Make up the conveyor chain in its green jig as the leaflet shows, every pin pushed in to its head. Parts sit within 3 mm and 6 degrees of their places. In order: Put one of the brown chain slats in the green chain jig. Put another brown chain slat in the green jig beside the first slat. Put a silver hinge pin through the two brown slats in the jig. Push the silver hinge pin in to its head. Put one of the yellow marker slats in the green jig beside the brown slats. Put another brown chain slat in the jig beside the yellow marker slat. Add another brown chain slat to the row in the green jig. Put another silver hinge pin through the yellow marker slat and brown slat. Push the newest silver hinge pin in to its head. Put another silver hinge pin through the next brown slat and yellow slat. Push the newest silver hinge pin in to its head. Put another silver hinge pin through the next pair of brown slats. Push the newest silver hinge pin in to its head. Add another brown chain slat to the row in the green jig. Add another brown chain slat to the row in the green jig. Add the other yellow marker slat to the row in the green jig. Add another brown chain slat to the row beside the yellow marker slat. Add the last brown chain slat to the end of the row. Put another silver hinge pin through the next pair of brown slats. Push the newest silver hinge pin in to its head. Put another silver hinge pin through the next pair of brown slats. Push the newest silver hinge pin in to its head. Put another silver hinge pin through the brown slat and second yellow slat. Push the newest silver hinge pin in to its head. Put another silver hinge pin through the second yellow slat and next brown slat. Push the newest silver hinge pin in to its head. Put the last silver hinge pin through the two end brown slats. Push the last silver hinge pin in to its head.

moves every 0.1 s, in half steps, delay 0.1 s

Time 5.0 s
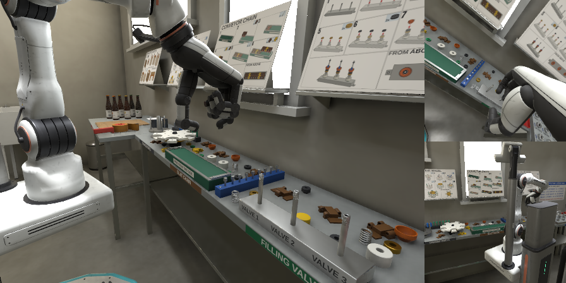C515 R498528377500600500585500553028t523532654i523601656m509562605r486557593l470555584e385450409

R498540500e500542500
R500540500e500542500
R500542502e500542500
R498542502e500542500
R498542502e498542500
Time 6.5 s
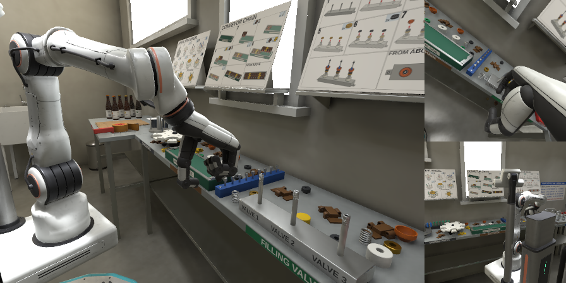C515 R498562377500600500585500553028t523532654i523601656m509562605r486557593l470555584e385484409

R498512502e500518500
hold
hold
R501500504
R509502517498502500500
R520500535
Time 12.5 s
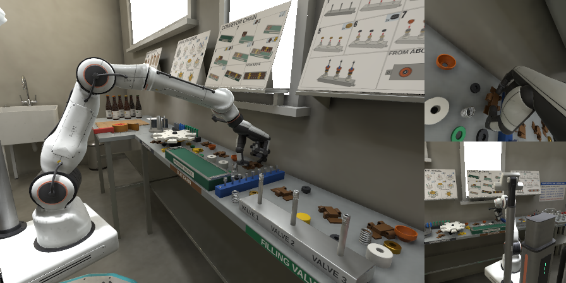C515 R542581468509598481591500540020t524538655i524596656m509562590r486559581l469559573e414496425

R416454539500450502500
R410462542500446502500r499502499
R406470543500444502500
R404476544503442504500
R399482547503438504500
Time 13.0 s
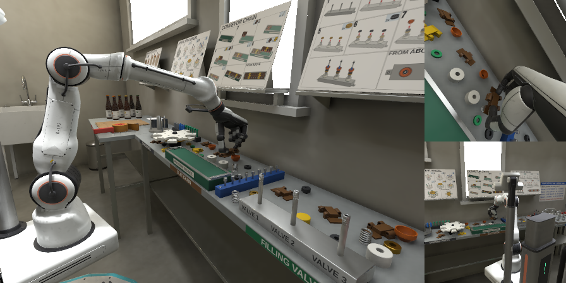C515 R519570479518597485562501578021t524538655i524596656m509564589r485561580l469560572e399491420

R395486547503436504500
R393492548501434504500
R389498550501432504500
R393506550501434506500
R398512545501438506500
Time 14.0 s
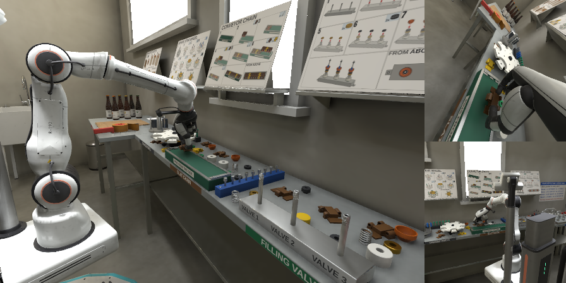C515 R471574503522597507462502593021t524538655i524596656m509564589r485561580l469560572e387489416

R483524505501490504500
R492520501
R498518500500498502500
R500510498
R500506498
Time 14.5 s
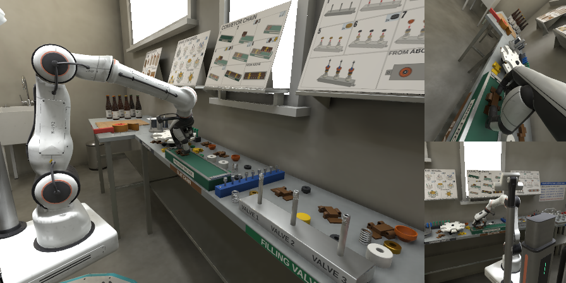C515 R467580505519598509455501589021t524538654i524596656m509564589r485561580l469560572e390489418

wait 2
Rt500504499i501496499
R500508498t500500501i500499500
Rt500499500i500501500
R500506498t500498500i500502500
R500504498t500498500i500503501
R500502498t500497501i500503501
R500498498i499504501
R500492498t500498500
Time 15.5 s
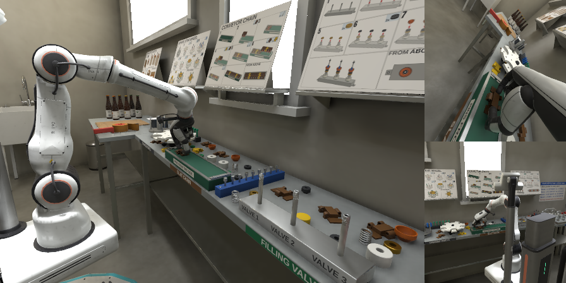C515 R467580505519598509455501589025t524535655i524598655m509564589r485561580l469560572e390489418

R500482500i499503501
R500474500i500500501m500499505r500498503l500499502
R500482498i500499500m500498510r501499505l500497507
Rt499499500m500498512r501496507l500498505
Rm500499510r501498508l501498507
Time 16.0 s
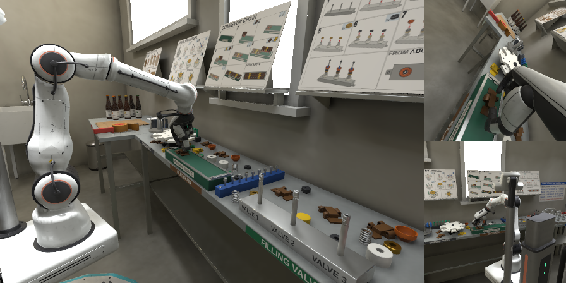C515 R467576505519598509455501589027t524533655i523601657m509562596r486559584l468557577e389489418

Rm500500506r500499507l501500504
R500496498500502500500m500500504r499500506l501500502
R500484500500510500500l501500502
R498472500500520500500
R498460500500536502500r500500501
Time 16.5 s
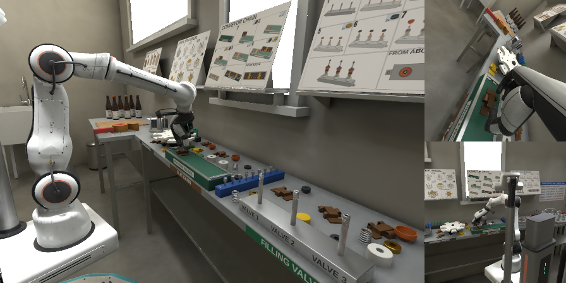C515 R467574505519598507460501592027t523532655i523601656m509561605r486557593l469557582e388489417

R498458500499550504500l500499502
R498462500499556504500
R498472500500556502500
R500478500500556502500l501500501
R500484500500554502500
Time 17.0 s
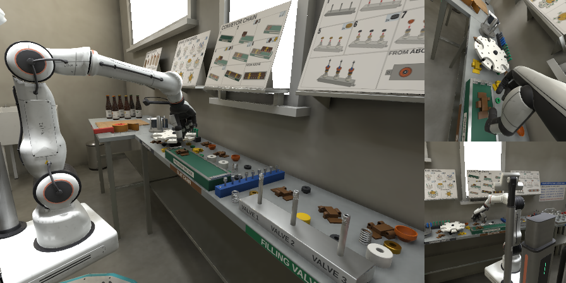C515 R467565505517599498507501600027t523532655i523601656m509561605r486557594l469555584e378489411

R500488500500550502500
R500490500500546500500
R500492500502546500500
R500496500502548502500
R500498498500548502500
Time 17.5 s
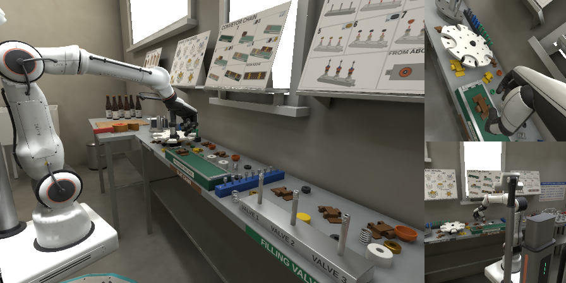C515 R467563505511599493551500586027t523532655i523601656m509561605r486557594l470556585e374489406

R502498498500548500500
R502498498500552500500
R500500500502556502500
R500502500502562502500
R502506498502566500500
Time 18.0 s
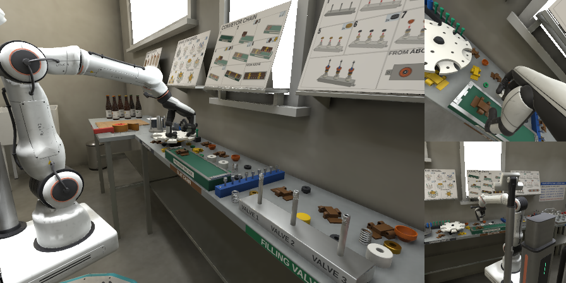C515 R466562505505600492586500551027t523532655i523601656m509561605r486557594l470556585e375489405

R502510498502568500500
R500512498502570502500
R500516498502572502500
R500518498500570500500
R497522496500570500500
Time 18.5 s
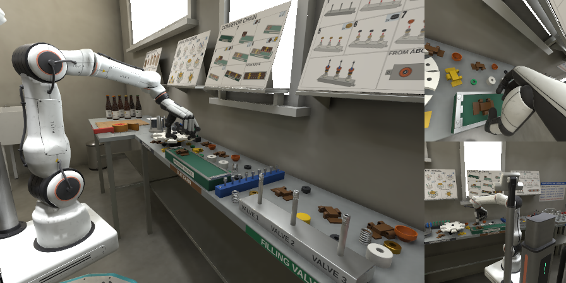C515 R466565504499600496599500488027t523532655i523601656m509561605r486557594l470556585e382489415

R497526496502572500500
R497530496502570498500
R496532499500566500500
R496530499500556500500
R498528498500546500500
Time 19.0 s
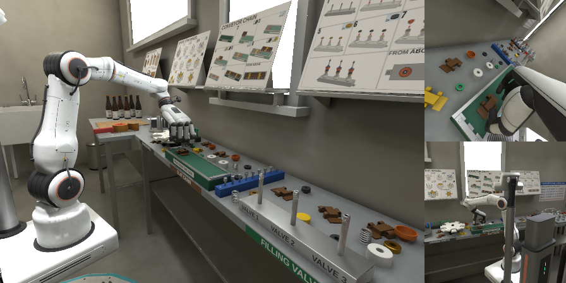C515 R466572504500600500572500431027t523532655i523601656m509561605r486557594l470556585e390491431

R497520496500532500500
R498512498498520500500
R500506498498510500500
hold
R500500498500500502500
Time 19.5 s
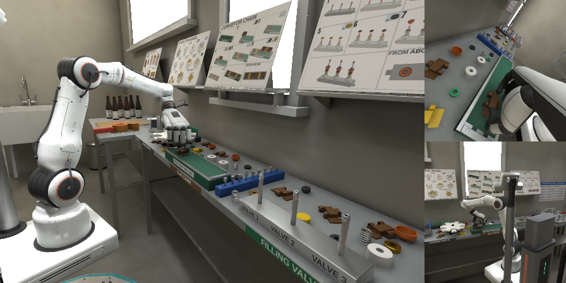C515 R466577504501600500555499417027t523532655i523601656m509561605r486557594l470556585e395494439

hold
hold
R497500496
R495504495500502500500
R497512494
R499520496
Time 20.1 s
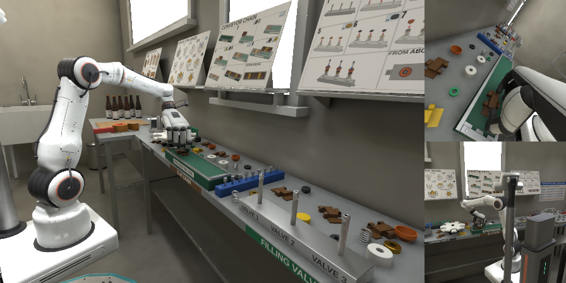C515 R465577504500600500555500416027t523532655i523601656m509561605r486557594l470556585e395494439

R500516498
hold
hold
hold
Rt501507500i500496500
hold
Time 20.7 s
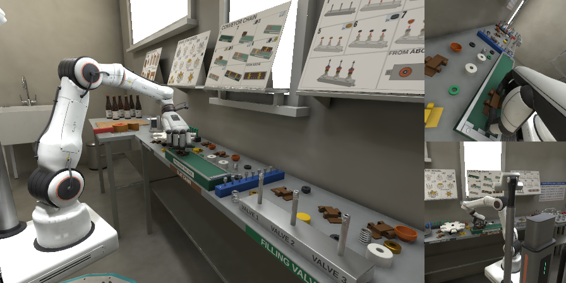C515 R465580504500600500555500416027t523532655i523600656m509561605r486557594l470556585e395494439

Rt500502500i500495500
Ri500500501
Rt500502499i500497499m500500499r500500499l500500499
Rt501507498i501495498m500500496r500500496l500500496
Rt501509497i501493497m500499495l501500496
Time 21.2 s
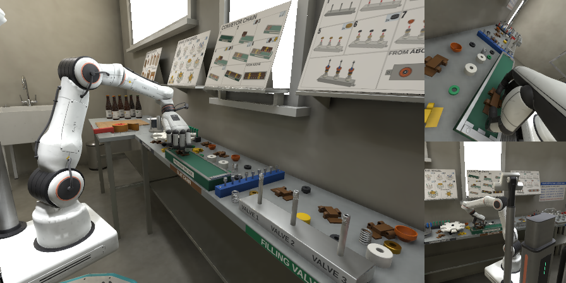C515 R465580504500600500555500416021t524536655i524597656m509561605r486557593l470556584e395494439

Rm500500495r500500496l501501496
Rt501508498i501492498m500500495r500500496l501501496
Rm500500495r500500496
Rm500500496r500501496l501501497
Rm500500496r500501496l500501497
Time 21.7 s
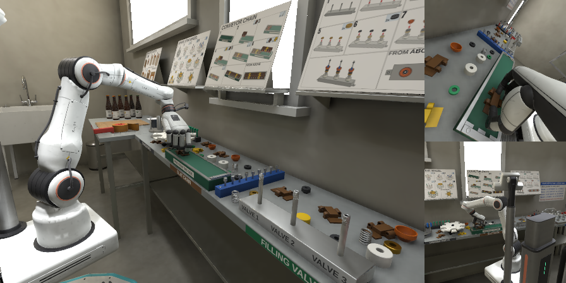C515 R465580504500600500555500416019t524538654i524596656m509561596r486557587l470557578e395494439

Rm500500496r500501496l500501497
R500490498
R500474498m500501497r500501497l500501497
R500460500502492500500
R498454502502478500500m500502498r499502498l500501498
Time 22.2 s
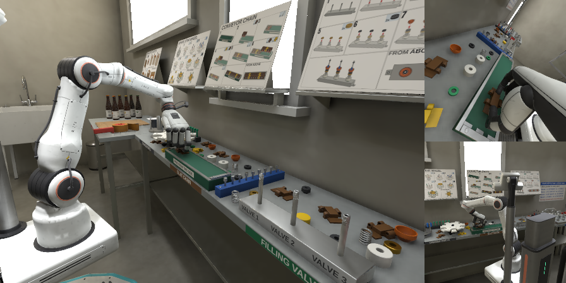C515 R465577504500600500555500417020t524538654i524596656m509562591r486558581l469559574e395494439

R496456503502460502500
R495462505502444502500
R495470505502436502500m500501499r500502499
R493478507503432504500
R493486507503430504500
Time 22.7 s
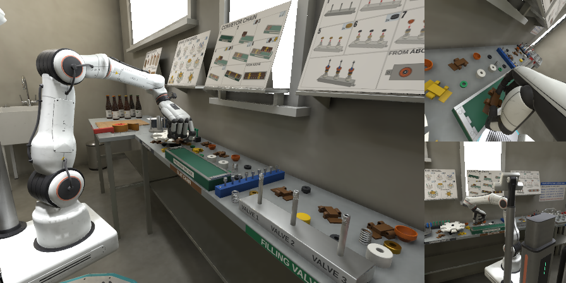C515 R464567506498600500587502450021t524538654i524596656m509564589r486560580l469559572e388490427

R495492507504432501500
R495498507505432503500
R494504509503432504500
R494510509503432504500
R494518509503434504500
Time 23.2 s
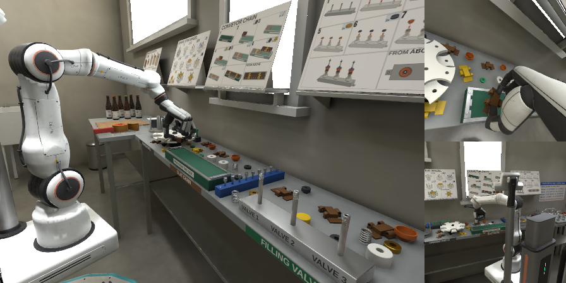C515 R462567509494600498599506513021t524538654i524596656m509564589r486561580l469559572e381488413

R495526507504444501500
R497534505504456501500
R498534502502472502500
R500530500502486502500
R500522498
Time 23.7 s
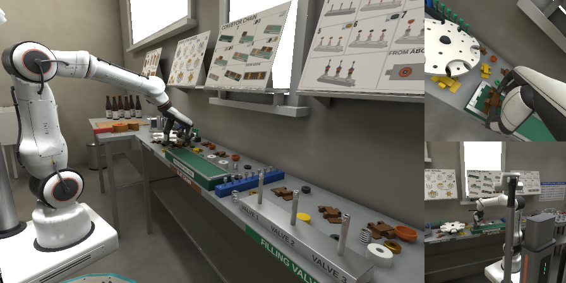C515 R461575510493600495585508552021t524538654i524596656m509564589r486561580l469559572e379489410

R500510498502500500500
hold
hold
R504502501501500496500
R509506503501500494500
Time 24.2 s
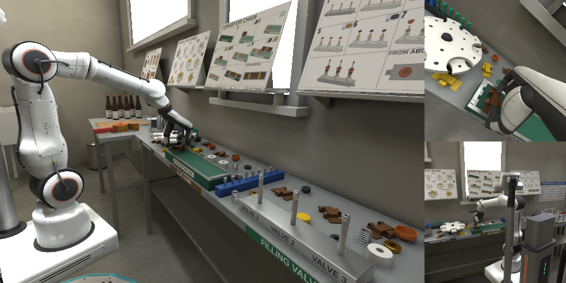C515 R461577510494600496585507553021t524538654i524596656m509564589r486561580l469559572e379489410

R507508503
R502508502
R500506502
R501504504502500498500
R500504502503500493500
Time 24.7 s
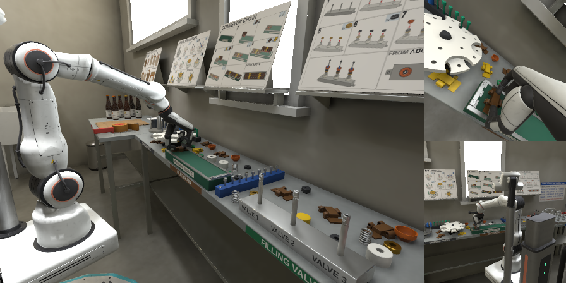C515 R462579511496600496585505553021t524538654i524596656m509564589r486561580l469559572e379488411

R498504500506500489500
R493502507
R488500514
R489500516
R492500512
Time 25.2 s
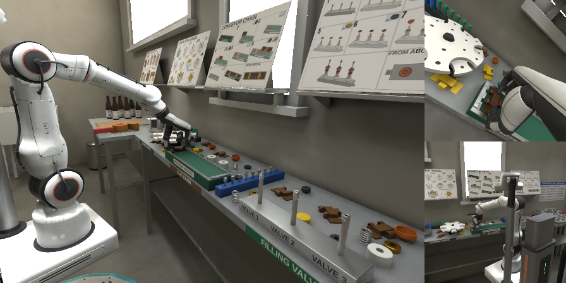C515 R461580514502600499585499553021t524537654i524595656m509564589r486561580l469559572e378489409

R497500505
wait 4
R500500500
hold
hold
R500502500t500506498i501494498
Rt500502499i500498499
Rt500499500i500501500
Rt500499500
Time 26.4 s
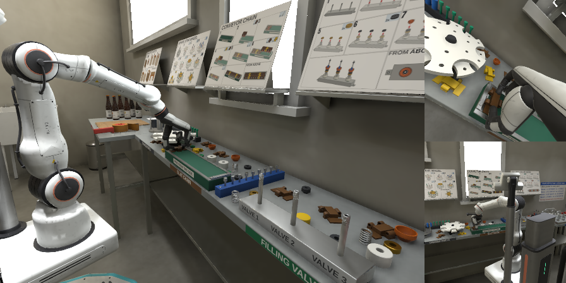C515 R460580515502600499585499553023t524536654i524596656m509564589r486561580l469559572e379489410

R500500498t500498500i500502500
R500498498t500498500i500503500
R502494498t500497501i500504501
R502488500t500498500i499503500
R500480500m500498506r500500504l501498504
R500474498m500497510r500499506l500498504
R500482498m500498512r500495507l501497508
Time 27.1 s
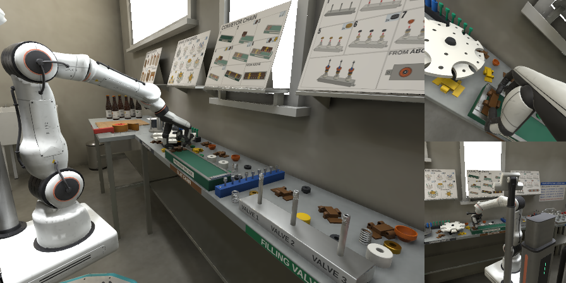C515 R460577515501600499585499553027t524533654i523601656m509563592r486561582l469558574e379489410

Rm500500509r500497507l501498506
Rm500501506r499501505l501500505
Rr500501505l500500502
R500496500m500500502r500500503l500500503
R496482503r500498503
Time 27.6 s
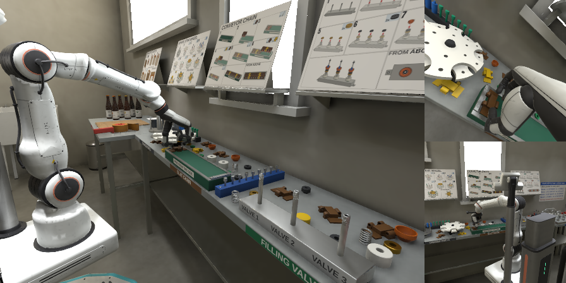C515 R460576515501600499585499553027t524533654i523601656m509562604r486558591l469556582e378489409

R489466508m500500501r500499502
R470452526l501500501
R452450541500502500500
R440454553
R437460556500502502500
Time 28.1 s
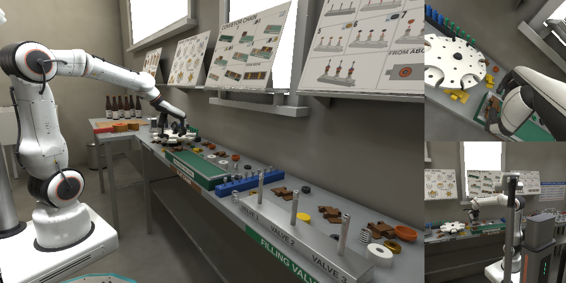C515 R452566522502600499585499552027t524533654i523601656m509562605r486557594l470556584e379489409

R444468551
R456476538
R470484528500500502500
R481490518
R489496508
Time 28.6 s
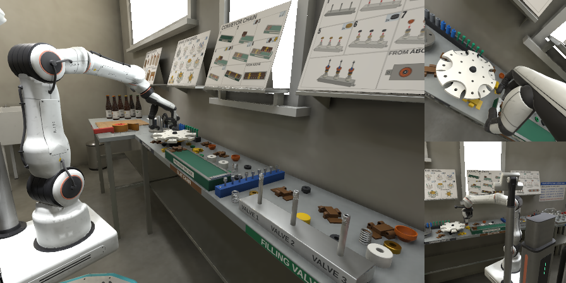C515 R440559533501600499586499551027t524533654i523601656m509562605r486557594l470556584e381488414

hold
R502498498
hold
hold
hold
